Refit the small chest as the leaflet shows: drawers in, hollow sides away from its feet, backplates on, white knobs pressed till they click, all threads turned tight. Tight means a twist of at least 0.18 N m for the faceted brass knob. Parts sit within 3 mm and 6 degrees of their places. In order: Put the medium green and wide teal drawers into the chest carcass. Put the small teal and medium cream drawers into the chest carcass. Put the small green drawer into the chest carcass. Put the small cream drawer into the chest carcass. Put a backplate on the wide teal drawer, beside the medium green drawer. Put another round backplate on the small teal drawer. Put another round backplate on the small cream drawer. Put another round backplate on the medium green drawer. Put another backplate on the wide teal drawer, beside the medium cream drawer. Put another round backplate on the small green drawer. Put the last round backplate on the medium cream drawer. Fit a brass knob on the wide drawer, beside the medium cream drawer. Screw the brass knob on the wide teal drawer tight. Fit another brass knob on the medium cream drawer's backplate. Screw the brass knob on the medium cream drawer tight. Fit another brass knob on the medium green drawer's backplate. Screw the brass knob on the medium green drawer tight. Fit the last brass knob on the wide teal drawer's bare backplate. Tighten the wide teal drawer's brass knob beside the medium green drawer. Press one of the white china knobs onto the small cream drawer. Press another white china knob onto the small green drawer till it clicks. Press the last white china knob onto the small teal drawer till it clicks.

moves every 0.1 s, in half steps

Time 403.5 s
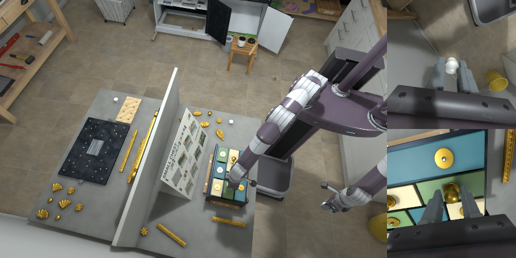C562 R559788323500600500489500401036e591678356 L667770293500600499579500561026e692658329

R503498503501392502500
R503498501500392500500
R503498501502392499500
R503496501501390502500
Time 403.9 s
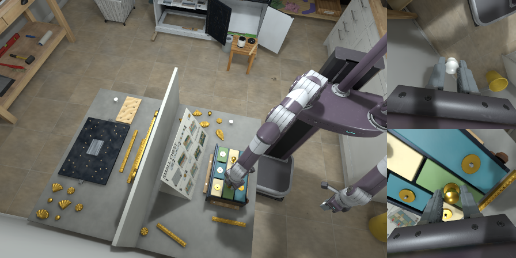C562 R559789323500600500562500422036e591678356 L667770293500600499579500561026e692658329

R503496501501390502500
R503498501501392502500
R503498501500392500500
R503498501500392500500
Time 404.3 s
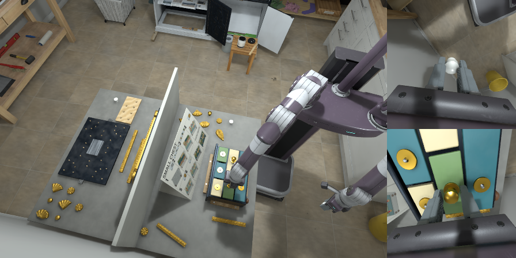C562 R559789323500600500599500489036e591678356 L667770293500600499579500561026e692658329

R503496501501392502500
R503498501501392502500
R503498501501392502500
R503498501501392502500
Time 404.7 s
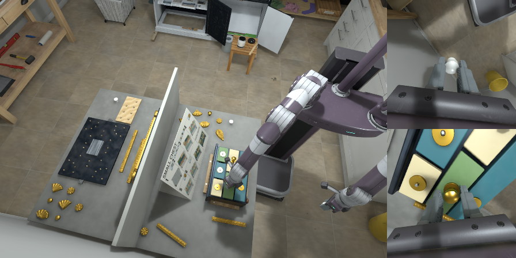C562 R559789323500600500578500562036e591678356 L667770293500600499579500561026e692658328

R503496503501392502500
R503496503500390500500
R503498501500390500500
R503498501501392502500
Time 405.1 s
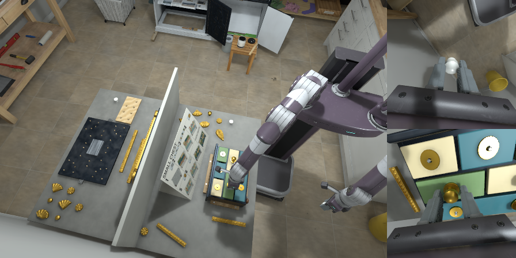C562 R559789323500600500510500599036e591678357 L667770293500600499579500561026e692658329

R503498501501400502500
R503496501500434500500
hold
hold
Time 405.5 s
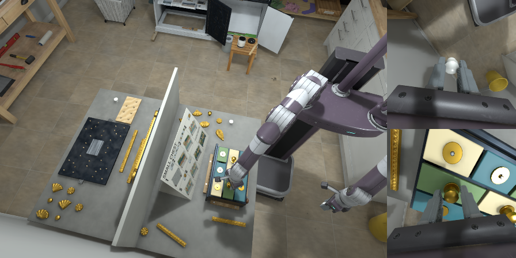C562 R559788323500600500463500593036e591678357 L667770292500600499579500561026e692658328

hold
R503498501500500500464
hold
hold
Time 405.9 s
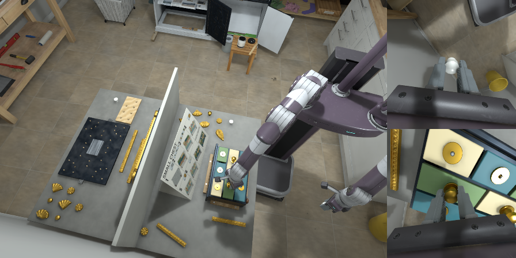C562 R559788323500600500463500593026e590678357 L667770293500600499579500561026e692658329

hold
R503498501501510502500
R503500501500526500500
R503500501498550501500
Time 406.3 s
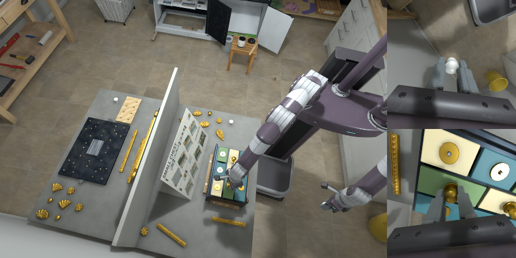C562 R559788323500600500475500597026e591678356 L667770293500600499579500561026e692658329

R503500501498580501500
R503500503500602500500
R503500503499608498500
R503500503499608498500
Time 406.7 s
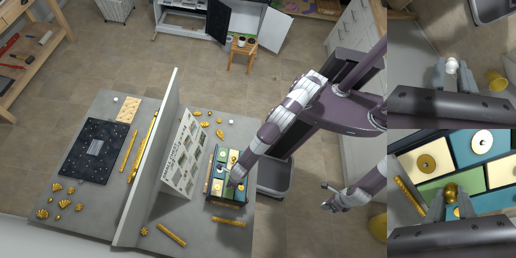C562 R559789323500600500544500590026e591678356 L667770292500600499579500561026e692658328

R503500503499610498500
R503500503500610500500
R503500503500610500500
R503500503498608501500
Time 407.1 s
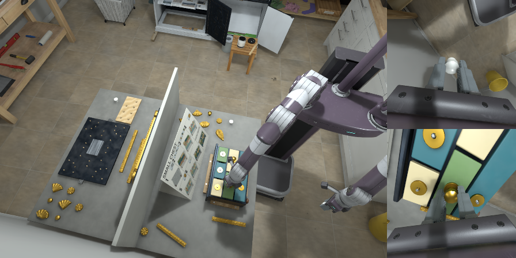C562 R559789323500600501595500532026e591678356 L667770293500600499579500561026e692658329

R505500502497608499500
R505500502499610498500
R503500503499610498500
R503498503499608498500
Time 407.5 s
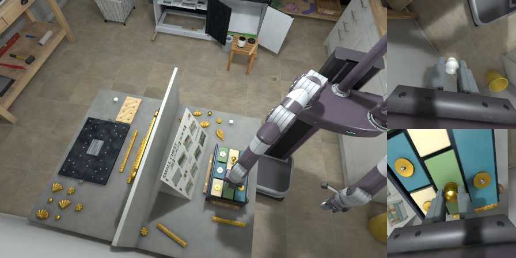C562 R559789323500600500589500455026e591678356 L667770293500600499579500561026e692658329

R505498502499608498500
R505498502499608498500
R503498501499608498500
R503498501497610499500
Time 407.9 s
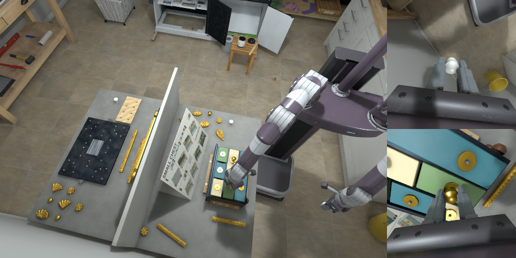C562 R559789323500600501531501405026e591678356 L667770293500600499579500561026e692658329

R503498501498608501500
R503498501498608501500
R503498501497608499500
R503498501497610499500
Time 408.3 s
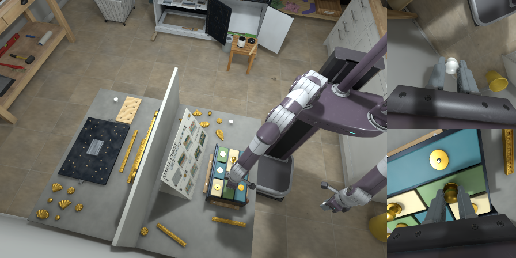C562 R559789323501600501455501411026e591678356 L667770292500600499579500561026e692658329

R503498501498608501500
R503498501498608501500
R503498501498610501500
R503498501498610501500
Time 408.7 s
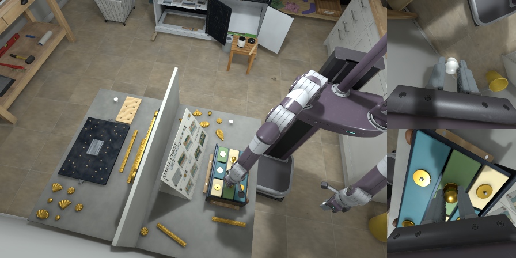C562 R559789323501600500405501469026e590678357 L667770293500600499579500561026e692658329

R503498501500608500500
R502498499500608500500
R502498499500608500500
R503498501498584501500
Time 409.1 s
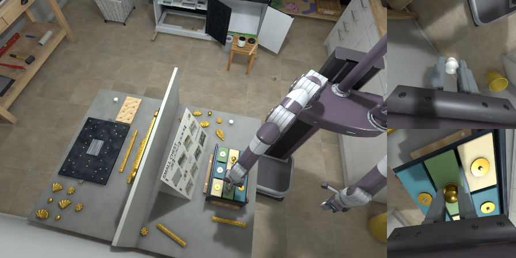C562 R559789323500600500410500544026e591678356 L667770293500600499579500561026e692658329

R503498501498544501500
hold
hold
R503498501500500500510
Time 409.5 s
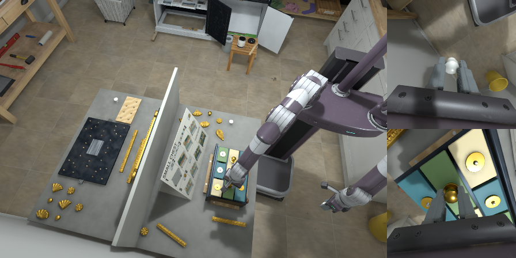C562 R559789323500600500416500554026e591678357 L667770293500600499579500561026e692658329

hold
hold
hold
R503496501500492500500
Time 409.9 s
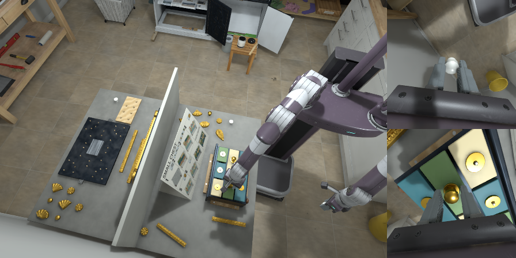C562 R559789323500600500416500554036e591678356 L667770292500600499579500561026e692658329

R503496501500454500500
R503498501500414500500
R503498503501394502500
R503498503501390502500
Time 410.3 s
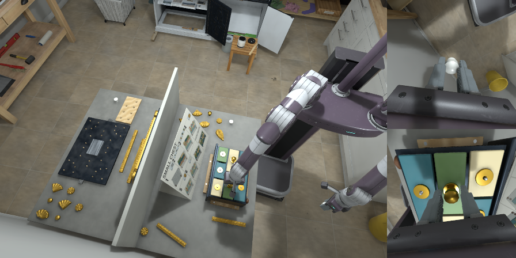C562 R559789323500600500400500496036e591678357 L667770293500600499579500561026e692658329

R503496501500388500500
R503498501500388500500
R503498501501388502500
R503498501501388502500
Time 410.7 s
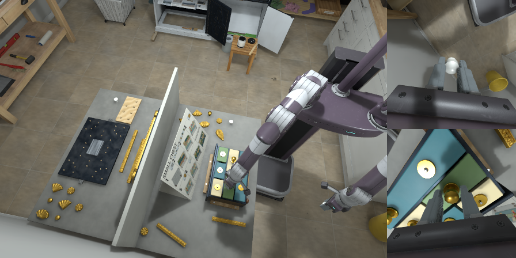C562 R559789323500600500434500425036e591678357 L667770293500600499579500561026e692658328

R503496501500388500500
R503496503500388500500
R503498503501390502500
R503498501501390502500
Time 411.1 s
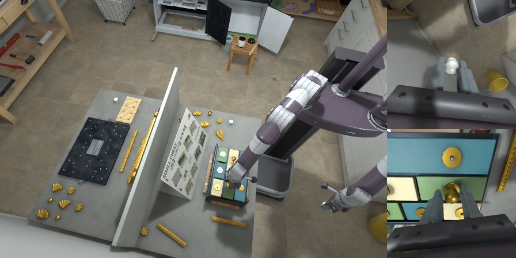C562 R559789323500600500509500400036e591678357 L667770293500600499579500561026e692658329

R503498501503388501500
R503496501501388502500
R503498501500388500500
R503498501500390500500
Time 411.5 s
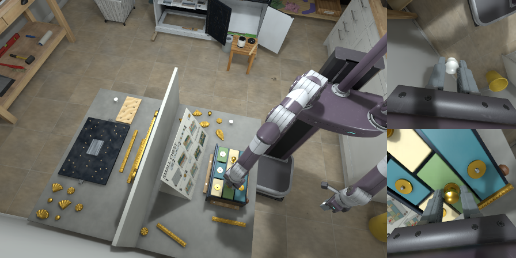C562 R559789323500600500578500438036e591678357 L667770292500600499579500561026e692658329

R503498501501390502500
R503496501501388502500
R503496501501388502500
R503498501501388502500
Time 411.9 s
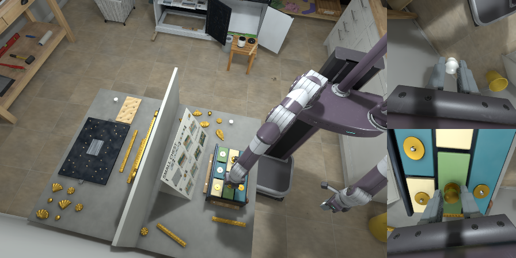C562 R559789323500600500599500513036e591678356 L667770293500600499579500561026e692658329

R503498503501388502500
R503498501501390502500
R503496501501390502500
R503496501503388501500
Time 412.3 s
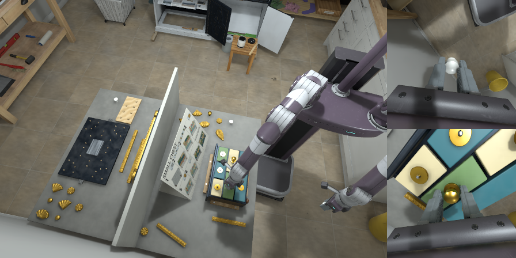C562 R559789323500600500559500581036e591678356 L667770293500600499579500561026e692658329

R503498501502388499500
R503498501500390500500
R503498501498388501500
R503496501501396502500
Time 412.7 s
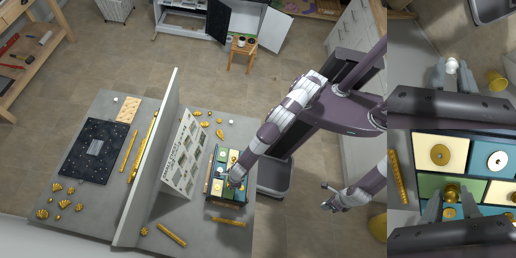C562 R559789323500600500483500599036e591678357 L667770292500600499579500561026e692658329

R503496503501434502500
R503498501500474500500
R503498501
hold
hold
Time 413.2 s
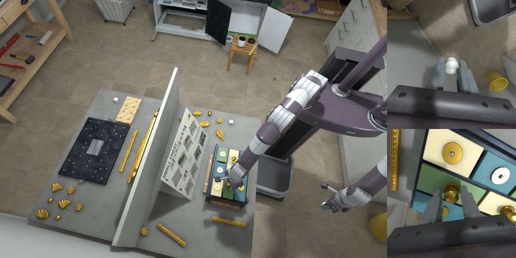C562 R559789323500600500463500593036e591678356 L667770292500600499579500561026e692658329

hold
R503498501500500500464
hold
hold
hold
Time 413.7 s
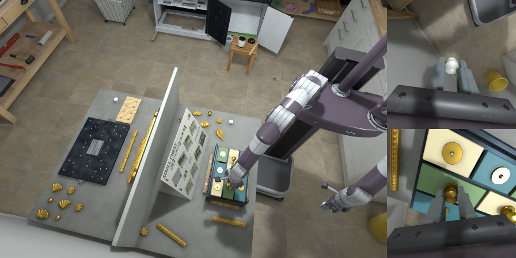C562 R559789323500600500463500593026e591679356 L667770293500600499579500561026e692658329

R503498501498510501500
R503498501498524501500
R503500501500550500500
R503500501500580500500
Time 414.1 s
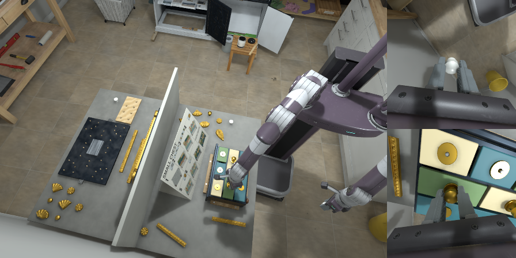C562 R559789323500600500475500597026e591678356 L667770293500600499579500561026e692658329

R503498501500602500500
R503498503500608500500
R503498503498608501500
R503498503497608499500
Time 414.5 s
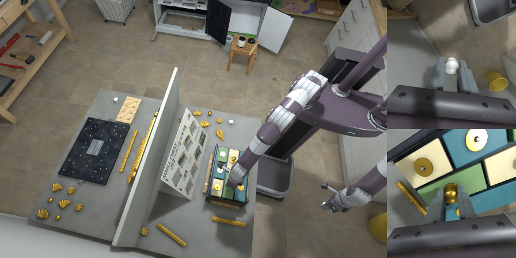C562 R559789323500600500553500585026e591678356 L667770292500600500579500561026e692658329

R504498501497608499500
R504500501500610500500
R503498501500608500500
R503498501499608498500
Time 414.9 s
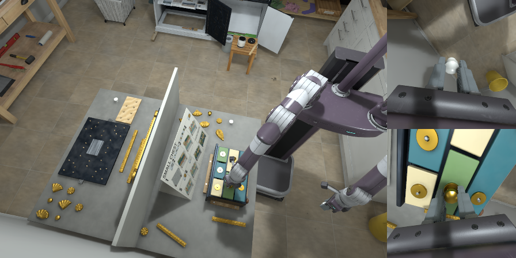C562 R559789323500600500598500522026e591678356 L667770293500600499579500561026e692658329

R503498501497608499500
R503498501498608501500
R503498501499608498500
R503498501499608498500
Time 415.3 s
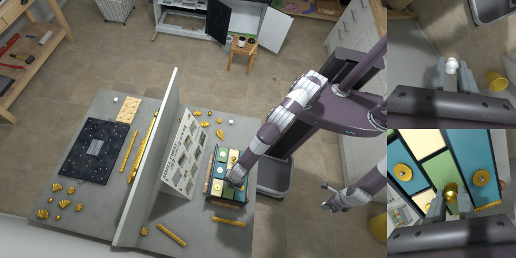C562 R559789323500600500584500446026e591679356 L667770293500600499579500561026e692658329

R503498501499608498500
R503498501498608501500
R503498501498610501500
R504498501497610499500
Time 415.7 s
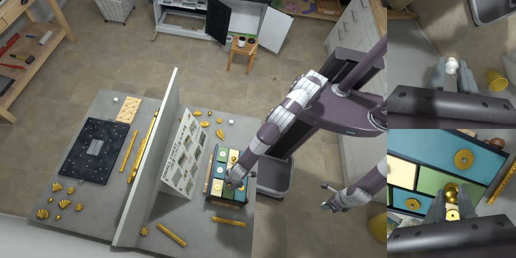C562 R559789323500600501522501402026e591679356 L667770293500600499579500561026e692658329

R504498501497608499500
R503498501497608499500
R503498501498608501500
R503498501498608501500
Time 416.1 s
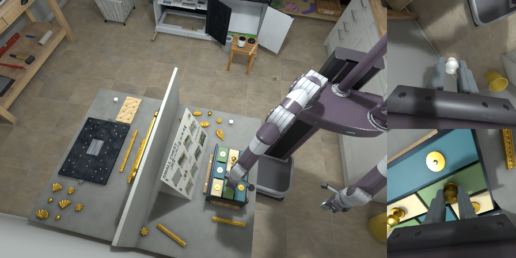C562 R559789323500600501446501416026e591679356 L667770292500600499579500561026e692658328

R503498501498608501500
R503498501498608501500
R503498501498610501500
R503498501498610501500
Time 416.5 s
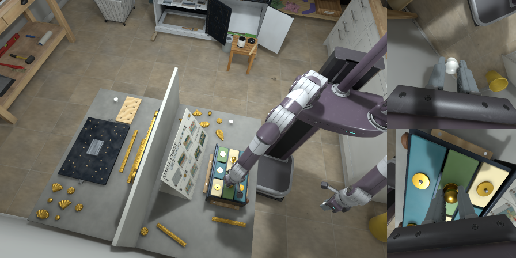C562 R559789323500600500402500478026e591679356 L667770293500600499579500561026e692658329

R503498501498608501500
R503498501498606501500
R503498501500584500500
R503498501500544500500
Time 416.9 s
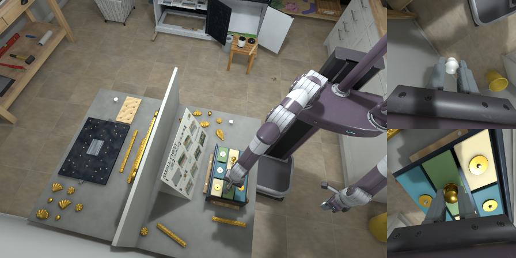C562 R559789323500600500413500549026e591679356 L667770293500600499579500561026e692658329

hold
hold
R503498501500500500510
hold
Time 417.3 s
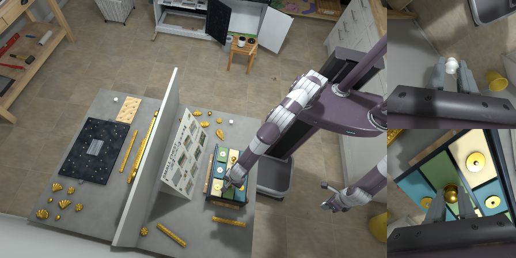C562 R559789323500600500416500553029e591679356 L667770293500600499579500561026e692658329

hold
R503496501
R503496501500492500500
R503496501500456500500
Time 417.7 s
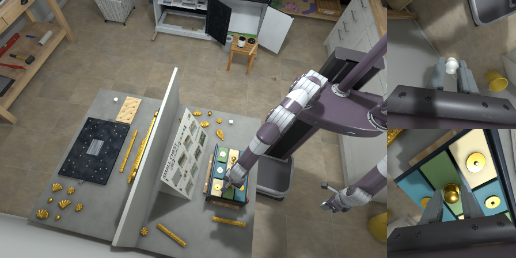C562 R559789323500600500414500552036e591679356 L667770292500600499579500561026e692658329

R503498501500418500500
R503498501500396500500
R503498501500392500500
R503496501499392503500
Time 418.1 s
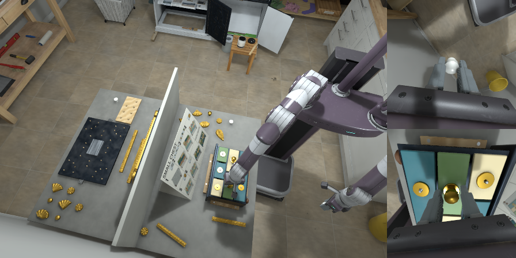C562 R559789323501600500401501487036e590679356 L667770293500600499579500561026e692658329

R503496501499392503500
R503498503500392500500
R503498503502392499500
R503498501501392502500
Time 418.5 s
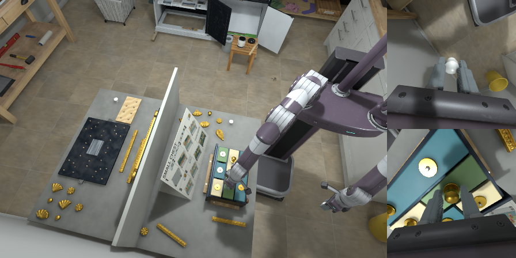C562 R559789323501600500439500421036e590679357 L667770293500600499579500561026e692658328

R503498501501392502500
R503498501500392500500
R503496501500392500500
R503496501501392502500
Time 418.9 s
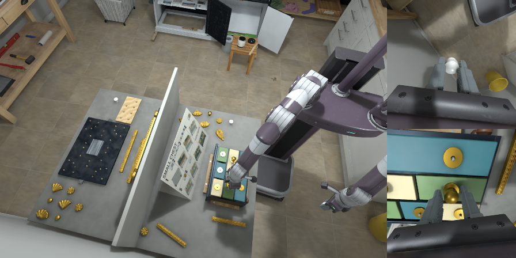C562 R559789323500600500513500401036e590679357 L667770292500600499579500561026e692658328

R503498503501392502500
R503498503503392501500
R503498501502398499500
R503496501500434500500
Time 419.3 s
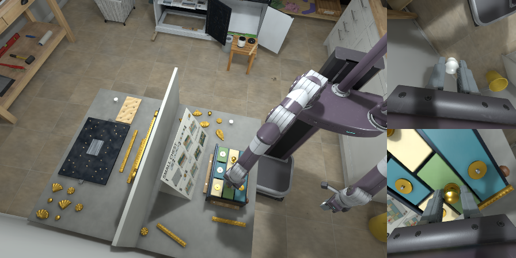C562 R559789323500600501578500438036e591679356 L667770293500600499579500561026e692658328

R503496501
hold
hold
R503498501
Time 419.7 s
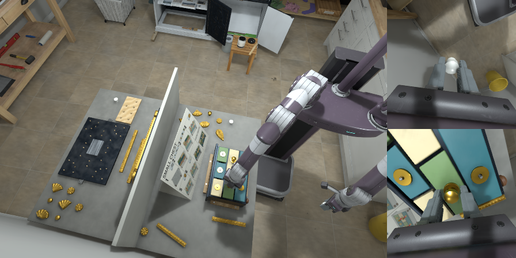C562 R559789323500600500584500446036e591678356 L667770293500600499579500561026e692658329

R503498501500500500464
hold
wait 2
R503498501500502500500
R503498501500516500500
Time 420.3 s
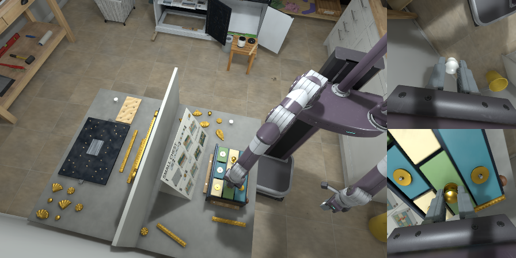C562 R559789323500600500584500446026e591679356 L667770293500600499579500561026e692658329

R503498501500536500500
R503498501500562500500
R503498501500584500500
R503498501500596500500
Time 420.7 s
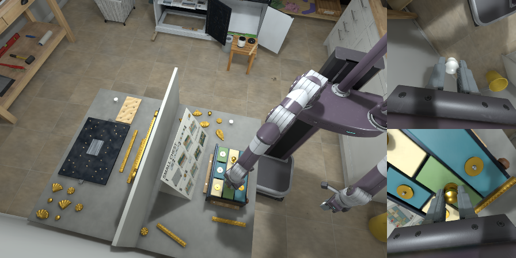C562 R559789323500600500556500417026e591679356 L667770293500600499579500561026e692658329

R503498501500600500500
R503498501500600500500
R503498501498600501500
R503498501498598501500
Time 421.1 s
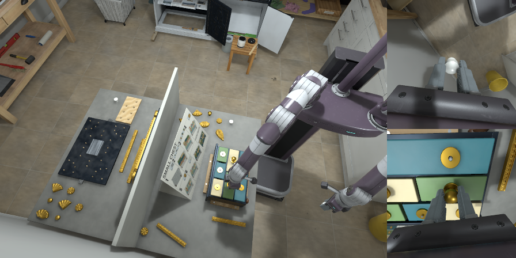C562 R559789323500600501487501401026e591679356 L667770293500600499579500561026e692658329

R503498501497598499500
R503498501497598499500
R503498501498600501500
R503498501500600500500
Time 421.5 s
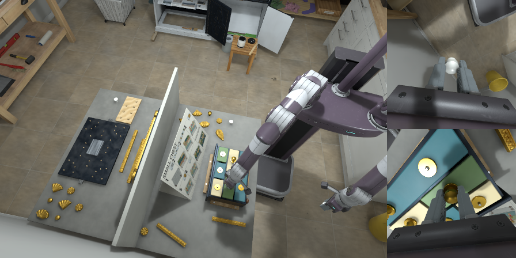C562 R559789323500600500425500434026e591679356 L667770293500600499579500561026e692658329

R504498501500594500500
R503498503500562500500
R503498503
hold
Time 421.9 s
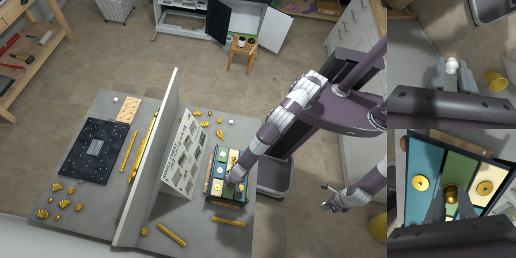C562 R559789322500600500404500472026e591679356 L667770292500600499579500561026e692658329

hold
R503498503500500500516
hold
hold
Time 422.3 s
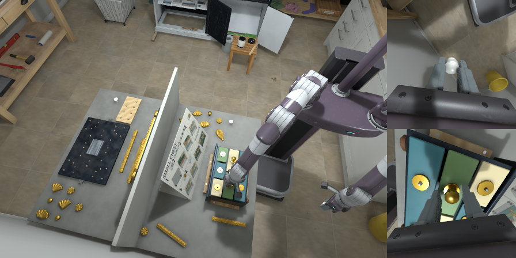C562 R559789323500600500404500472042e591679356 L667770293500600499579500561026e692658329

R503496501
R501484504498498501500
R499464509500494500500
R493448528500480500500
